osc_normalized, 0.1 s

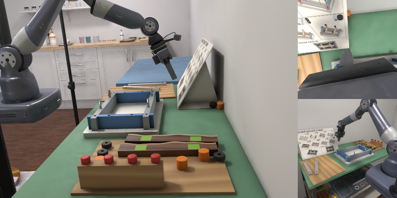R 707 59 144, 40 -4 -92, 16 -98 11, 0. Base. Camera 725 -1049 379, -11 95 -28, 99 10 -7

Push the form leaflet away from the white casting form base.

[0.073, -0.056, 0.017, 0.047, -0.038, -0.093, 1.00, 0.000, 0.000, 0.000]
